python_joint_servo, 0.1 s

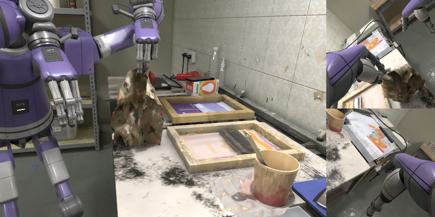R joints 139 18 -81 112 -108 100 -89, 475 42 199, 0 0 -100, 100 0 0, 96, tips 15 -12 123, 21 106 124, 4 106 125, -13 107 122. L joints 26 105 39 121 109 -72 17, 428 271 263, 0 0 -100, -91 42 0, 0, tips 16 -50 122, 24 -56 125, 5 -38 120, -10 -43 55. Torso joints 319. Camera 986 -98 387, -73 59 -34, 62 79 3
right.servo_j([2.424, 0.307, -1.407, 1.961, -1.891, 1.743, -1.546])
right.gripper.move(0.096)
right.move_thumb(0.015, -0.012, 0.123)
right.move_index(0.021, 0.106, 0.124)
right.move_middle(0.004, 0.106, 0.125)
right.move_ring(-0.013, 0.107, 0.122)
left.servo_j([0.447, 1.830, 0.686, 2.106, 1.907, -1.253, 0.292])
left.gripper.move(0.000)
left.move_thumb(0.016, -0.050, 0.122)
left.move_index(0.024, -0.056, 0.125)
left.move_middle(0.005, -0.038, 0.120)
left.move_ring(-0.010, -0.043, 0.055)
torso.move(0.319)

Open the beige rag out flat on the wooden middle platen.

left.servo_j([0.553, 1.745, 0.703, 2.128, 1.927, -1.400, 0.292])
left.move_thumb(0.019, -0.071, 0.110)
left.move_index(0.021, -0.044, 0.120)
left.move_middle(0.004, -0.034, 0.117)
left.move_ring(-0.010, -0.043, 0.056)
